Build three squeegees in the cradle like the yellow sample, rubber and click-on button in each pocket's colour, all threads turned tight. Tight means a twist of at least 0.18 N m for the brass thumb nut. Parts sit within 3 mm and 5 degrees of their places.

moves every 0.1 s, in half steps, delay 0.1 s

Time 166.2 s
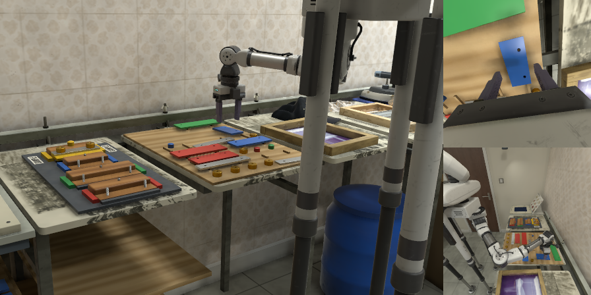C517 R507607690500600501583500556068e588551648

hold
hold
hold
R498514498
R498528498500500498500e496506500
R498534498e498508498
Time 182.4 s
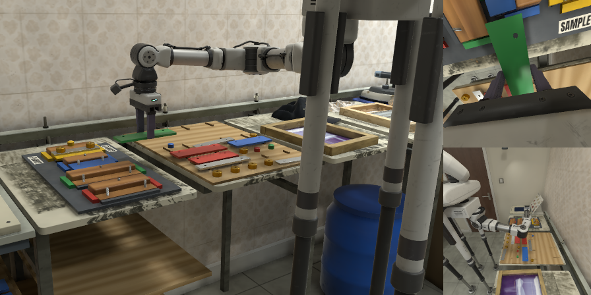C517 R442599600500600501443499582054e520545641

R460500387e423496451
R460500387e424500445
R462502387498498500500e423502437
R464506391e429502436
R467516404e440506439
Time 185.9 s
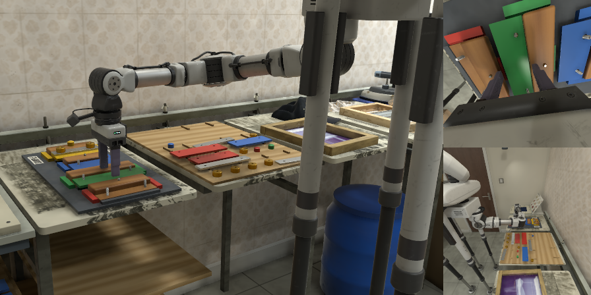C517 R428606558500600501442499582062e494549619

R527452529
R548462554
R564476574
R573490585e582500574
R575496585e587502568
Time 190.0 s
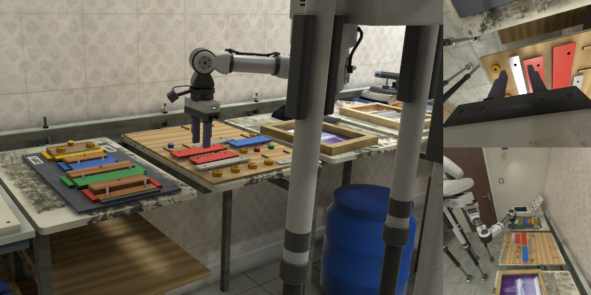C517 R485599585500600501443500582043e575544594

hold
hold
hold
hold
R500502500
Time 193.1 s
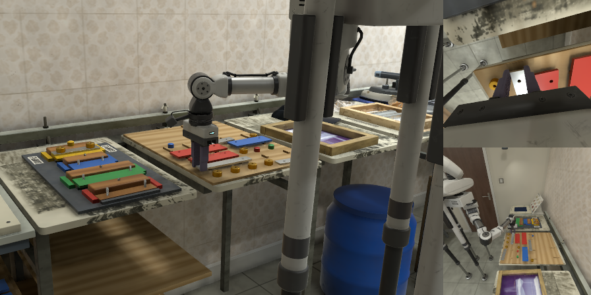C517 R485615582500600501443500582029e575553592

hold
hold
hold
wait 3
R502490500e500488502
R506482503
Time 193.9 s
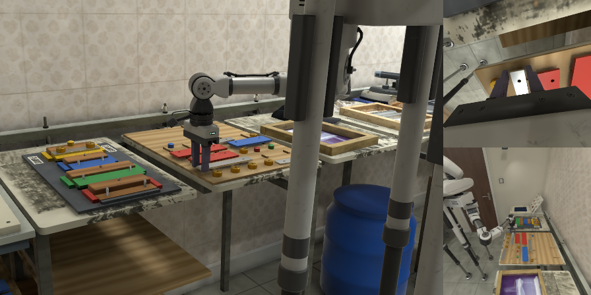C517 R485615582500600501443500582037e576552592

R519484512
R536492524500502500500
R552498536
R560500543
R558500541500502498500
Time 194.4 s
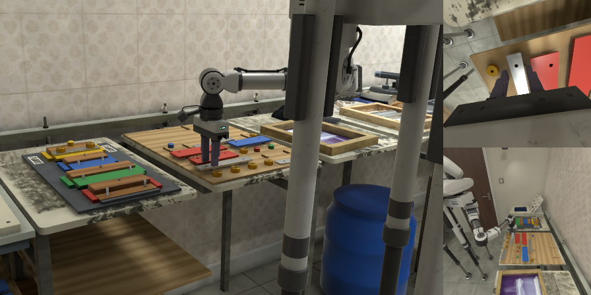C517 R497613590500600501443500582037e586550588

R549500534e540486482
R532506522
R519510512
R508514505
R502514502
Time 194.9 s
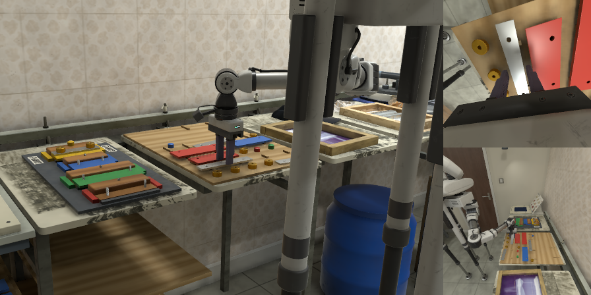C517 R503614594501600501444500583037e593549585

hold
hold
R500500500
R500500500500500500463
hold
R500502500
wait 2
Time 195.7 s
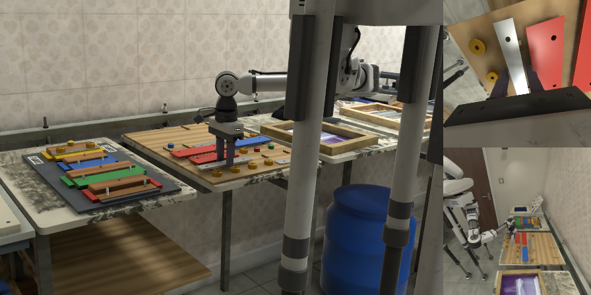C517 R503616594501600501444500583029e593549585

R500500500
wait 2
R500482500
R498462500
R491440495
R475432487
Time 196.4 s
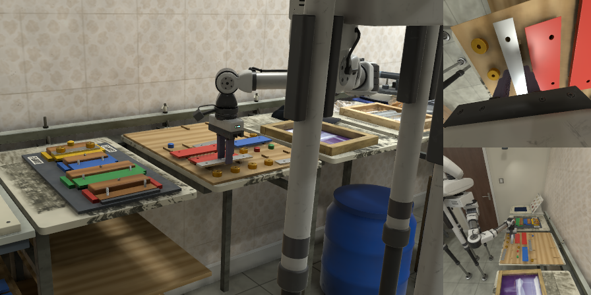C517 R503611594501600501444500583029e592546586

R452440477e457474527
R431456468e434480535
R412476462e413490539
R402490459e399496537
R400498457500498502500
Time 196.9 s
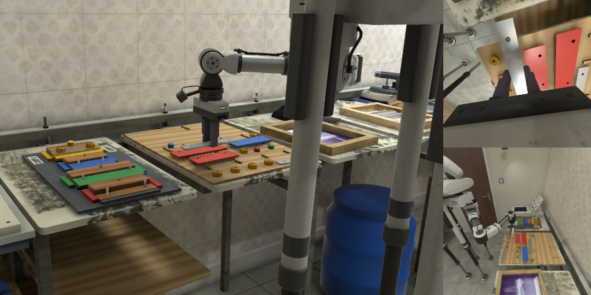C517 R487599587501600501444500583029e574542594

R400498455
R400498455
R398500456
R398500456e391496504
R400500457e390494496
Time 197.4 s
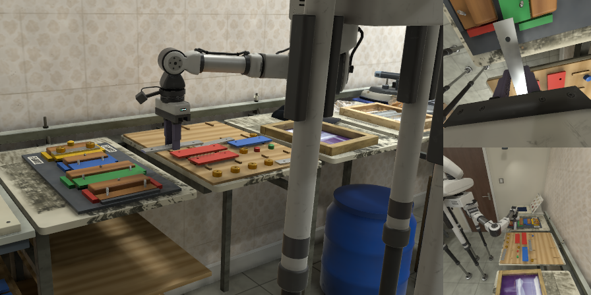C517 R461599576501600501443500582029e546543598

R400498455500498500500e394494490
R400500455e393500482
R400504457e400502477
R406510459500500502500e407504471
R421524465e423510471
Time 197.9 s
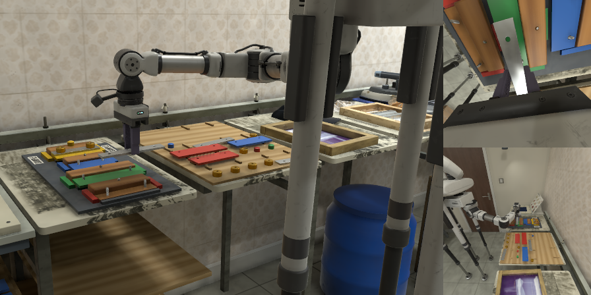C517 R435599565501600501443500582029e519543593

R442534475e444514476
R467534486
R487524494
R498514498
R500506500
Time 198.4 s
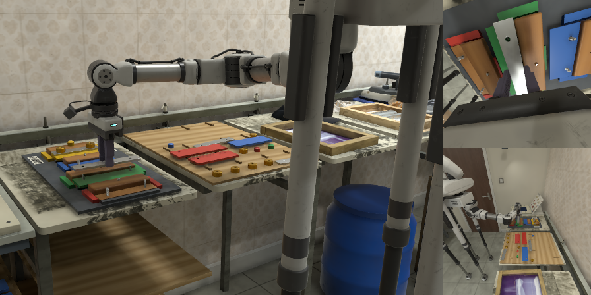C517 R425607560501600501443499582029e511546589

R500502502
hold
hold
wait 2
R500502500
R500506500500498500500
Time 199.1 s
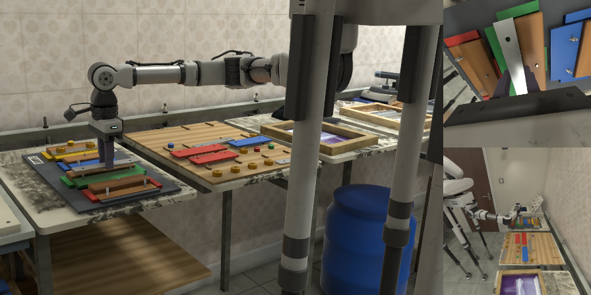C517 R425607560500600501443499582029e511546589

R500510500
R500512500
R500512500498500500500
R500512500
R500508500
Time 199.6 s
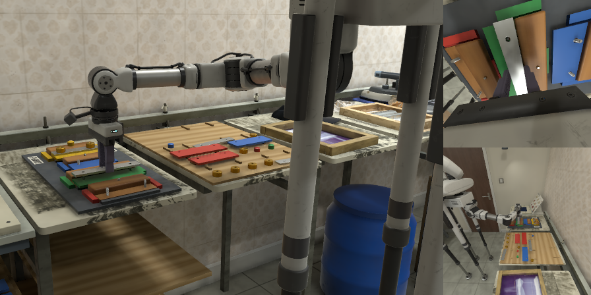C517 R425610560501600500442500581029e511548589

R500504500
R500500500500500500510
R500500500500500500508
hold
hold
R500500500
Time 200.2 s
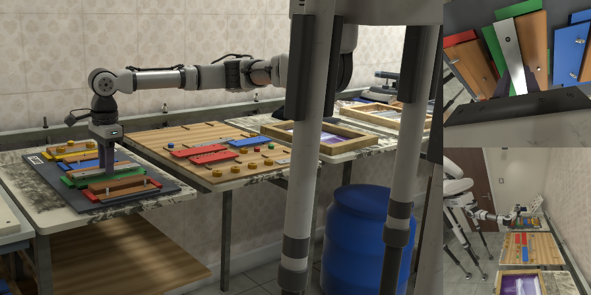C517 R425611560501600500442500581037e511548589

hold
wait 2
R502482500
R504462502500500500531
R517448510e513470511
R534450522
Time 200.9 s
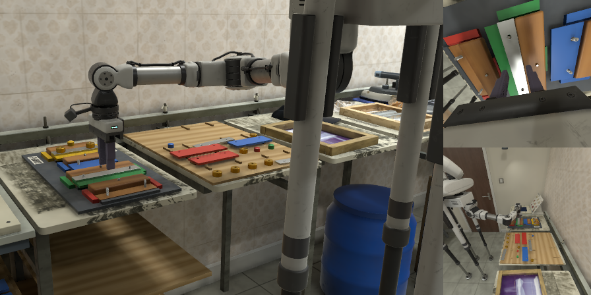C517 R426605561500600500442500581037e512545590

R562462541
R582476556
R594490563e603494530
R597498565500498498500e606490524
R597500565
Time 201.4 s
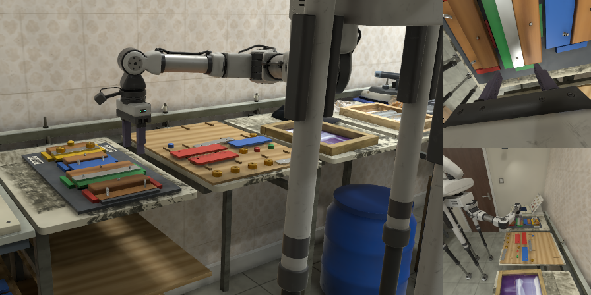C517 R446599574500600500442500581068e534542597

R597500565
R597500565
R597502565502500500500e609498496
R595500565e602490491
R595500565e598494485
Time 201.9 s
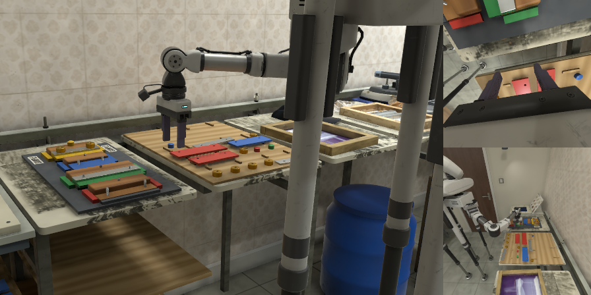C517 R471599591500600501441499581068e562542597

R596504563e593494480
R594508563
R581520553
R564528543
R537532526
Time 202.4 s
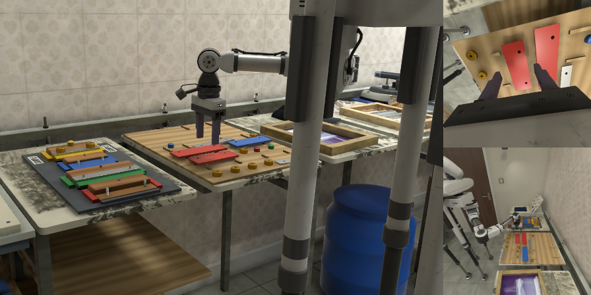C517 R492602605500600500441500581068e582543591

R517526512
R504516502
R502506502
R500502502
hold
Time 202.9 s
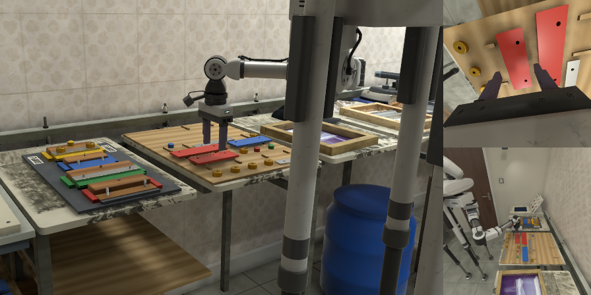C517 R495606607500600501441500581068e584545590

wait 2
R500514500
R500526500
R500534500
R500530500500498498500e496508500
R500524500e498504500
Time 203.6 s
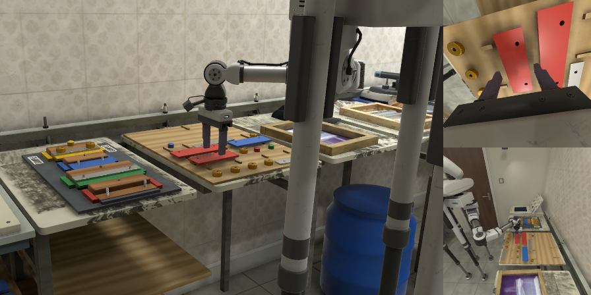C517 R495612607501600500441500581068e584548590

R500518500500500500500e498502500
Re498502500
hold
R500500500
R500500500500500500460
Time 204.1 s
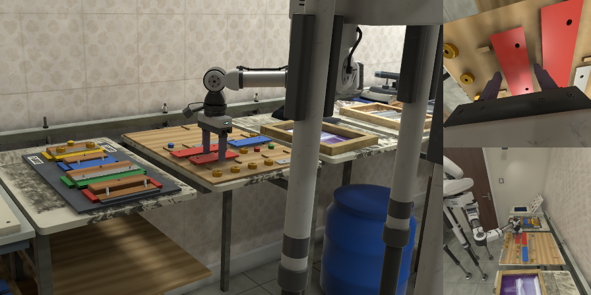C517 R495615607501600501441500581068e583548590

R500502500500500500460
R500502500500500500460
hold
hold
R500500500500500500460
R500500500500500500490
R500500500500500500490
R500500500500500500490
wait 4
R500480500
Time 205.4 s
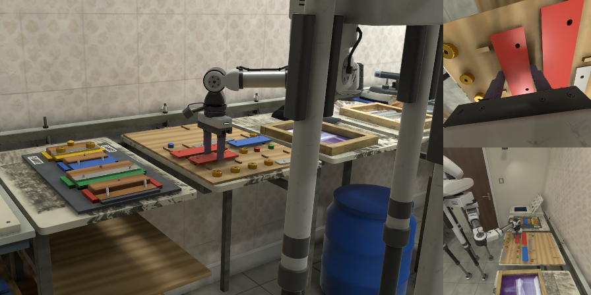C517 R495615607501600501441500581054e583548590

R498460498
R493440489
R483436474
R467444452
R451460430
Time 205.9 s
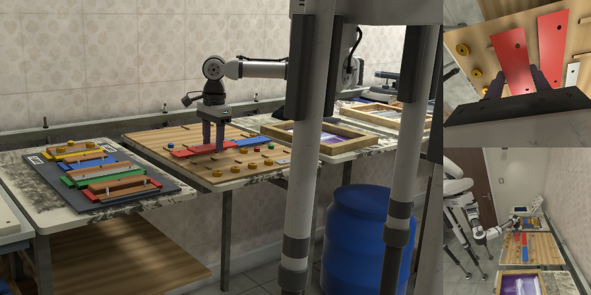C517 R492603603501600501441500581054e581543591

R443480417e445492520
R438492410e435496521
R438498409e428504518
R436500406e420506517
R436500408
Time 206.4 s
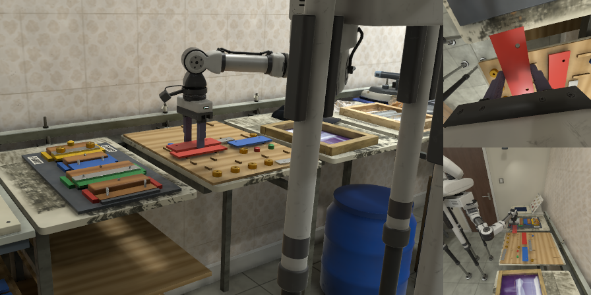C517 R477599582501600501441500581054e564543596

R436502408
R436498408
R436500406498502500500
R436500408e396506492
R436502410e399500489
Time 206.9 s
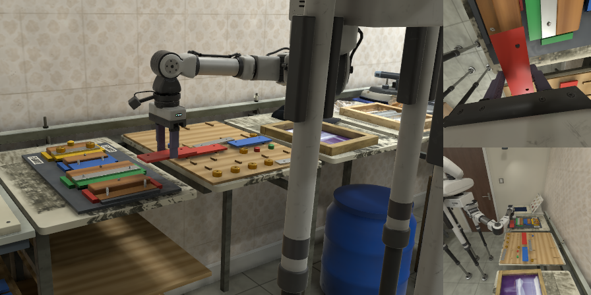C517 R461599558501600500442500581054e539545597

R438504410500500502500
R440508411
R448518426
R460528443
R478530467
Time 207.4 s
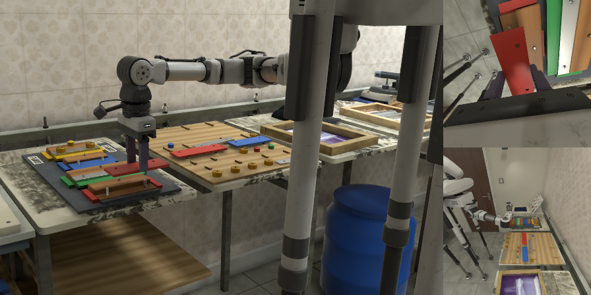C517 R446602537501600501442500581054e516548591

R490524485
R496514496
hold
hold
hold
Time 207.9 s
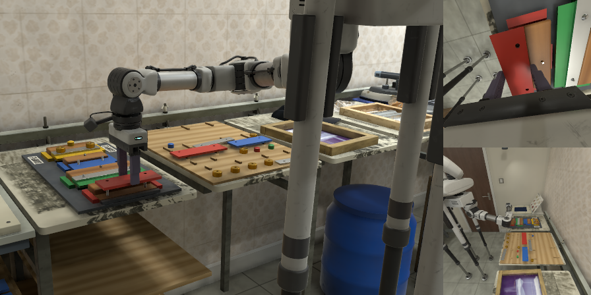C517 R444606534501600501442500581054e515550590

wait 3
R500504500
R500508500
R498512500
R498512500
R500512500e500500500
R500510500498500500500e502500500
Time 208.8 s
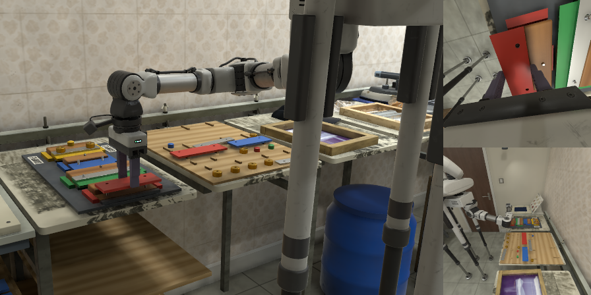C517 R444609534501600501442500581054e515551590

R500510500
R500510500
hold
R500500500500500500510
R500498500500500500508
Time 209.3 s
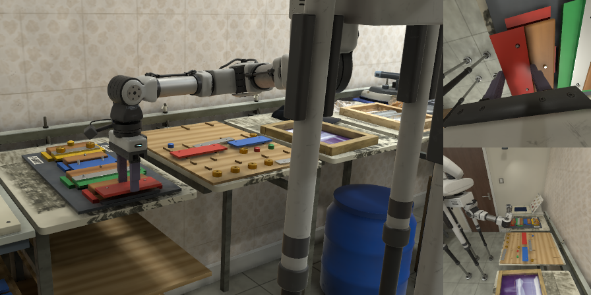C517 R444611534501600500442501581054e515552590

R500500500
hold
hold
hold
hold
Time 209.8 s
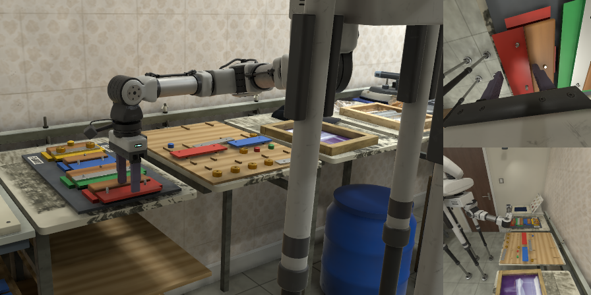C517 R444611534501600500442501581062e515552590

hold
R500482500
R502462502500500500481
R508450515
R516452536
R529464564e556474524
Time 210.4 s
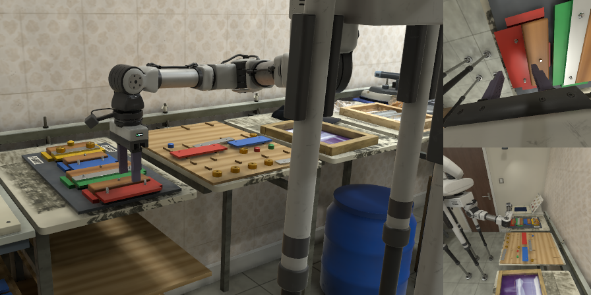C517 R445602537501600500442501581044e518548592

R541478587
R547490600502502500500
R547496604
R547498604e587488514
R547500604
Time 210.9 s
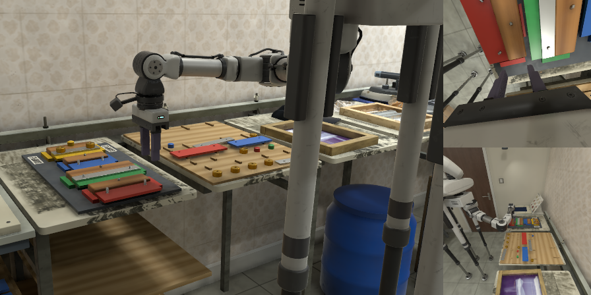C517 R456599561500600500443500582043e540545597

R547500604
R547500604
R547500604e569492498
R547500604e559486497
R547500604
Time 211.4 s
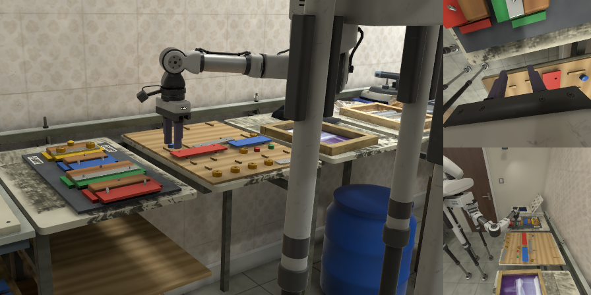C517 R468599588500600500443500582043e559543597

R547500604
R547498604
R547498604502502498500e535490494
R547500604e527490495
R547500604e521490496
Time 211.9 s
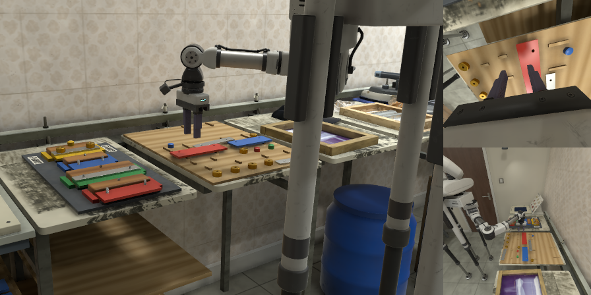C517 R480599614501600500443501582043e569541596

R547500604e519492496
R547500604e512492497
R547504604e502496500
R543510599e496496502
R537522583
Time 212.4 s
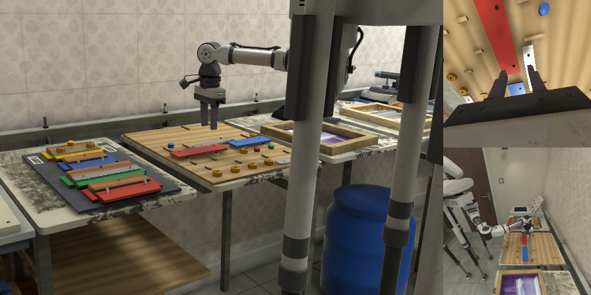C517 R493600641501600500443501582043e571540595

R527534563
R514536536
R506528517
R502514504
R500506500500502502500
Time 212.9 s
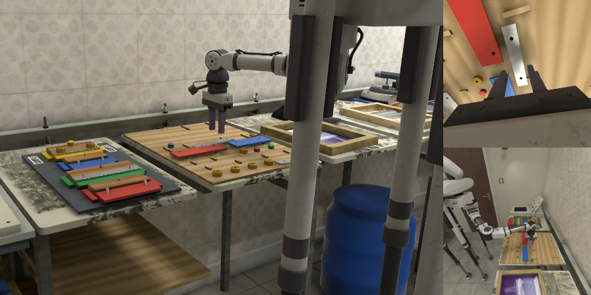C517 R497607650502600501443500582043e569543595

hold
hold
hold
R498514500
R498528500
R498536500
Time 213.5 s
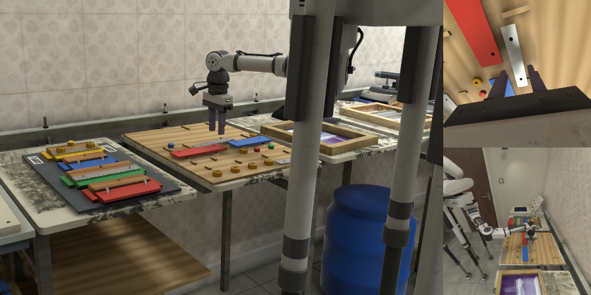C517 R496609650501600500444500583043e569545595

R498532502502500498500
R498526502
R500518500
hold
R500502500
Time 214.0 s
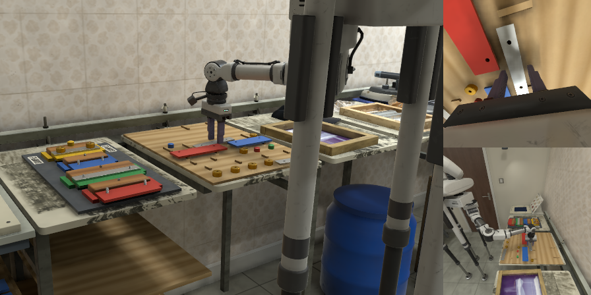C517 R496615650501600501444500583043e568548595

hold
R500500500500500500460
R500502500500500500460
R500502500500500500460
hold
hold
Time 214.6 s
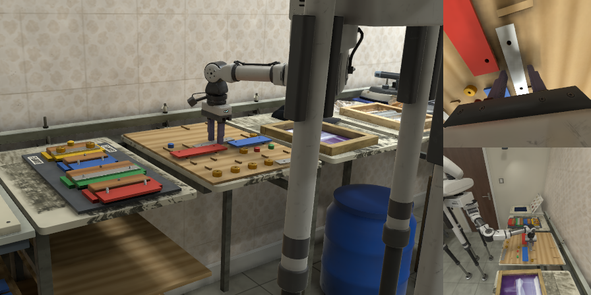C517 R496616650501600501444500583030e568548595

R500500500500500500470
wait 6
R502480500e502486502
R500460498e506474503
R495438487e510464503
R487432470
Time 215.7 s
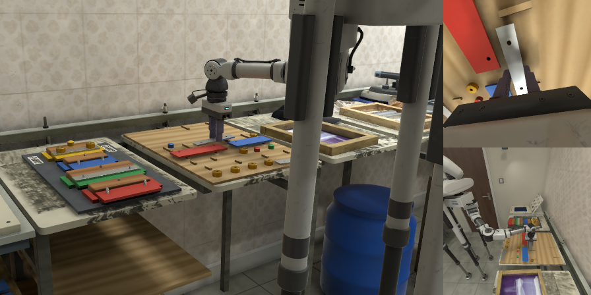C517 R496610650501600501444500583029e569544595

R476438449
R466456426498500502500
R458476409e506496499
R455492400e500500500
R453500396e494504501
